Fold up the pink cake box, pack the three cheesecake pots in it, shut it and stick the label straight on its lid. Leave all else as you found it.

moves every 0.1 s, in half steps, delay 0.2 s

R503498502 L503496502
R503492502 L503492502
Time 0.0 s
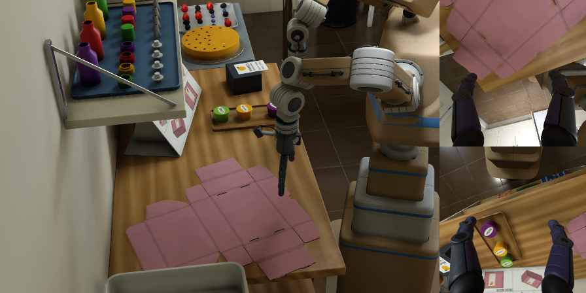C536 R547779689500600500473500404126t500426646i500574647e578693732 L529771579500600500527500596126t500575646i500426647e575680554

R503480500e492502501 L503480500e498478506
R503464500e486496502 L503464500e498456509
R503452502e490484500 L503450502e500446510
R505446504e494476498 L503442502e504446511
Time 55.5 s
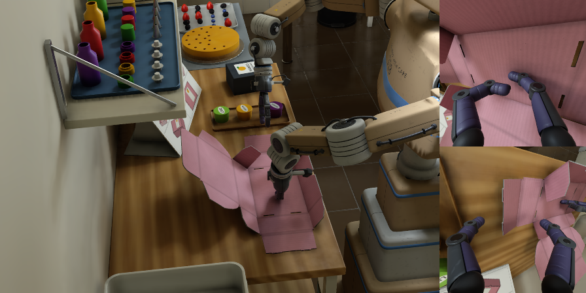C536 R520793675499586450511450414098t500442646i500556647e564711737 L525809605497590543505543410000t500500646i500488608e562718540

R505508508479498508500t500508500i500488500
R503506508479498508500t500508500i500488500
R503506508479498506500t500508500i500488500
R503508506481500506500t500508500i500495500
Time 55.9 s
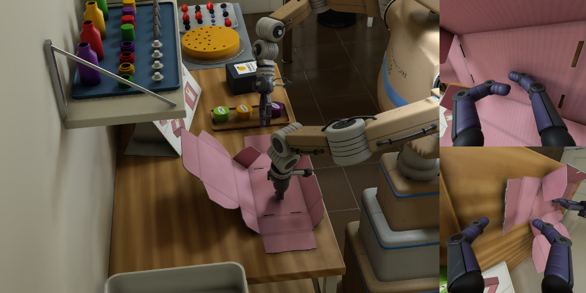C536 R521795677495577437516438423076t500450646i500542647e570715742 L525809605497590542505543410000t500500646i500488608e562718540

R504510504483500507500t500508500i500495500
R504518496488500505500t500508500i500496500
R505528486492500503500t500502500
R505526466494500501500t500511498i500481496
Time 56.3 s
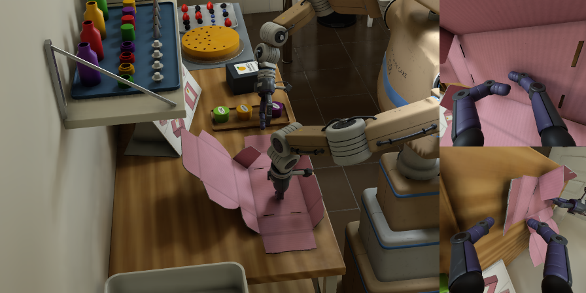C536 R521797679492568427520429432057t500460646i500534647e574719745 L525809605497590542505543410000t500500646i500488608e562718540

R504520450498500502500t500505500i500499500
R507510440t500505500
R507496440
R506476450
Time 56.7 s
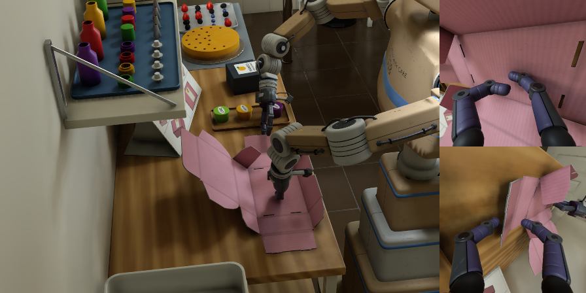C536 R521803670492565425521427435040t500468646i500525646e573724742 L525809605497590542505543410000t500500646i500488608e562718540

R505458458
R505442460
R506432454 Lt500515506
R507432442t500502500
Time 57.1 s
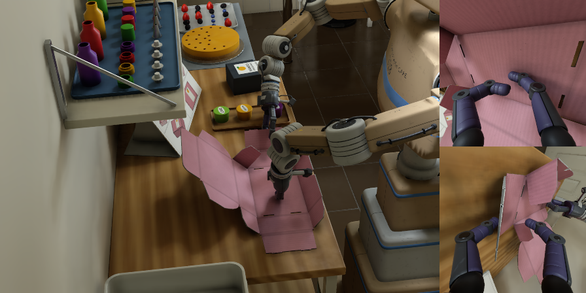C536 R522797660492566425520427434046t500467646i500530647e571725740 L525809605497590542505543410000t500500646i500488608e562718540

R508440430t500503500
R508456422
R509468418t500503500
R508480430
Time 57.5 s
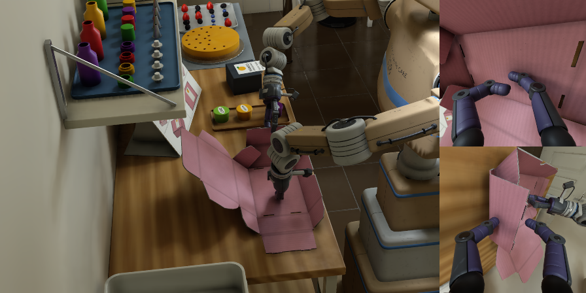C536 R523784648491566425520428434046t500468646i500530647e568721739 L525809605497590542505543410000t500500646i500488608e562718540

R506488450
R503486484506500500500e483482485
R501478514514502499500e488468497
R498464530522506500500e488454499 L508498499
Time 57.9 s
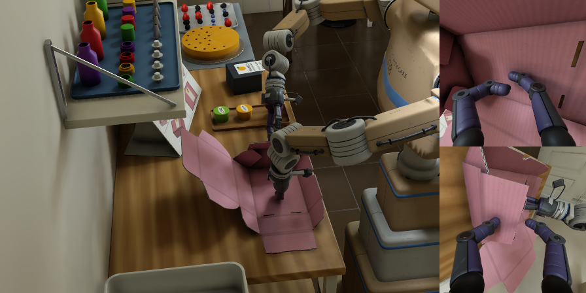C536 R525780635492566425520428434044t500469646i500530647e563722731 L525809605497590543505543410000t500500646i500488608e562718540

R498452526530506498500e479442484 L506482495
R500448506534506499500 L502460480
R502454480536506499500 L493444463502498504500t500509503
R505486460536506499500t500499500 L483454442503500508500t500492497
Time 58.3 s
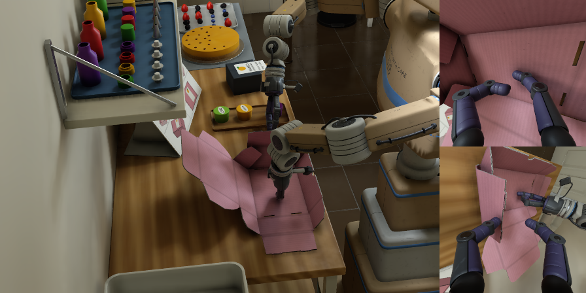C536 R523773641490578439517441421044t500470646i500530647e560712731 L525806604497591542505542409006t500511650i500488608e562717540

R506520446534506499500 L473474419503500512500t500487495
R505548438534506499500 L465488409505500514500t500487495
R505566434536506499500 L465492409505500514500
R507580444530504500500 L467492409505500514500e522492450
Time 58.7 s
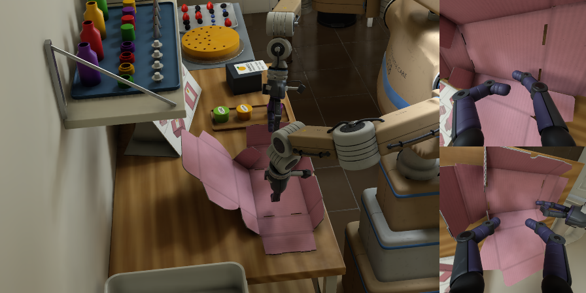C536 R524773632488591461513462408045t500469646i500530647e551703713 L520798590490589544503544410000t500504648i500488608e564712528

R505590462522502502500 L467492411505500514500
R504592478516502501500 L467494417503500514500
R505588490510502503500 L466502423503500514500
R504572496506502502500 L465520443501500510500
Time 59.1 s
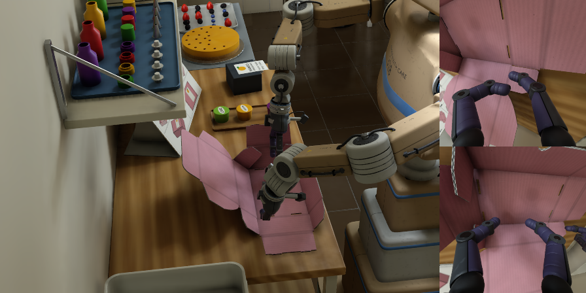C536 R524792621488597481511482402045t500469646i500530647e548707686 L512797570481586547497548412000t500500646i500488608e569710515

R502550498 L466536471
R502538502 L475538492500500502500
R502528504 L484530501
R504516502e503504492 L492516501500498502500
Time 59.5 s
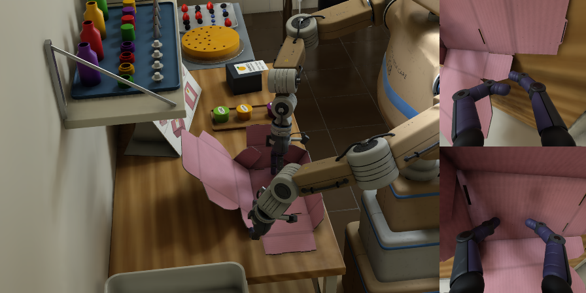C536 R524806620488598485510486401045t500469646i500530647e550716677 L504803559477584549494549413000t500500646i500488608e570714515

Rt500498501e502506494
Rt500496502
L502498502
Rt500496502
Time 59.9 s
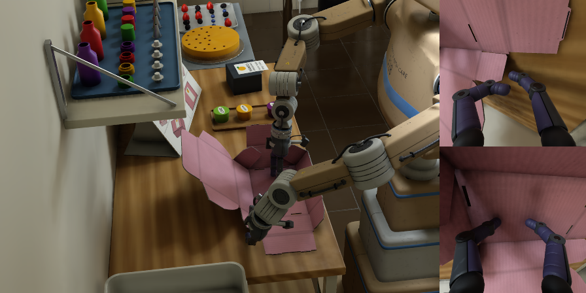C536 R524808620487598487509488401043t500471645i500530647e551717676 L502806559476584549494549413000t500500646i500488608e569718519

hold
Rt500495503 L502498502
hold
Rt500494503
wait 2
Rt500494503 L502496520
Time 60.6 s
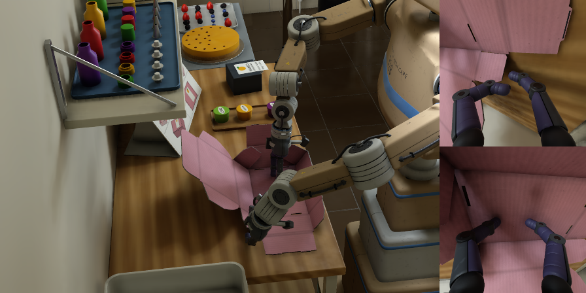C536 R524807620487598487509488401044t500470646i500530647e551717675 L502807559475584549494549413000t500500646i500488608e569718520

L507492535500502500500
Rt500493502 L529478537
L551462534
L556458545
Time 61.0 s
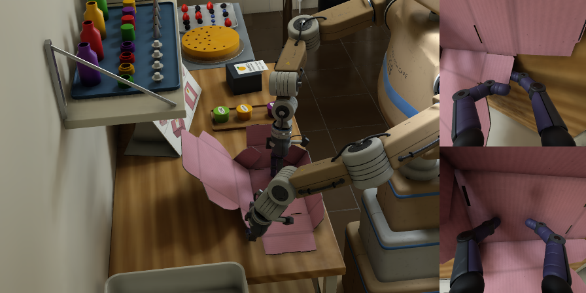C536 R524807620487598487509488401044t500470646i500530647e551717675 L503806564476584549494549413000t500500646i500488608e568718520

Rt500493502 L551466560e503478486
L534480575t500499499
L517496582t500498499
Rt500493502 L498512578
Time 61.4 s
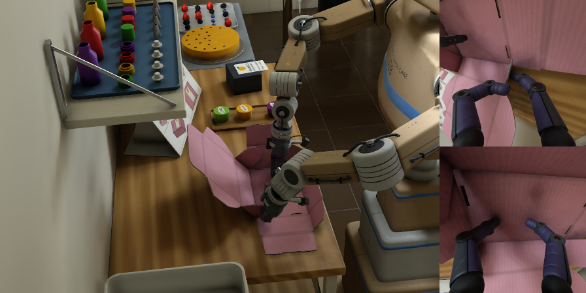C536 R524807620487598487509488401045t500469646i500530647e551717675 L514799575475584548494548413000t500501647i500488608e572713512

L484522569
L480524549
L482520529
Rt500492502 L489512513
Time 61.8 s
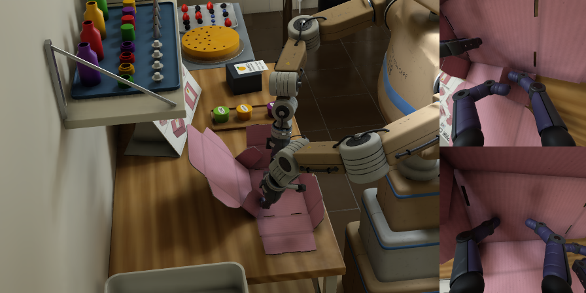C536 R524807620487598487509488401045t500469646i500530647e551717675 L512802590476584549494549413000t500499646i500488608e567716522

L498502504
L513488493
L524478478t500501501
L530470452
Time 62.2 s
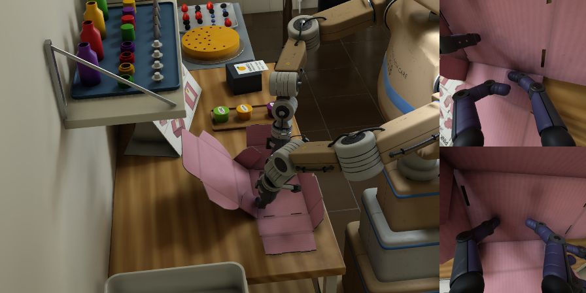C536 R524807620487598487509488401045t500469646i500530647e551717675 L511804592476584549494549413000t500499645i500488608e565718528

L534468429
L537476417500500496500e534472433
L541488417501502490500
L560494427501502484500
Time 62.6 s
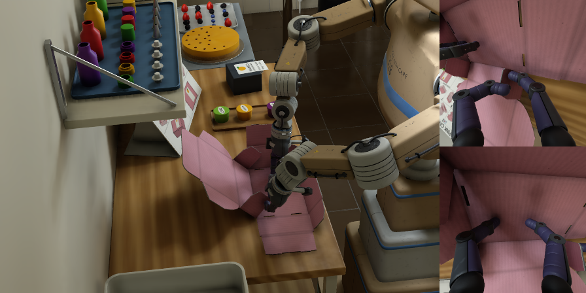C536 R524807620487598487509488401045t500469646i500530647e551717675 L517799580476584549494549413000t500500646i500488608e570714515

R504516504496500500500 L581498440499500482500
L594504456499500486500
L599512466501500490500
L598520478
